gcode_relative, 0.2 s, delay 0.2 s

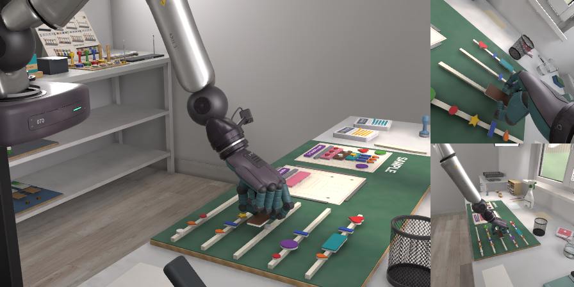R 592 38 792, -1 0 -100, 99 -17 -1, 13, tips 17 27 107, 18 65 108, 7 44 67, -10 41 59, -21 40 54. Camera 870 -883 1216, -36 89 -28, 93 37 -1

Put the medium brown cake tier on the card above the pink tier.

G91 G1 X3.5 Y46.5 Z-0.5 A0.1 B0.7 C0.0 S0.0
M100 (middle) 0.0 1.0 -0.5
M100 (ring) -0.9 0.7 -0.7
M100 (little) -0.2 1.0 -0.6
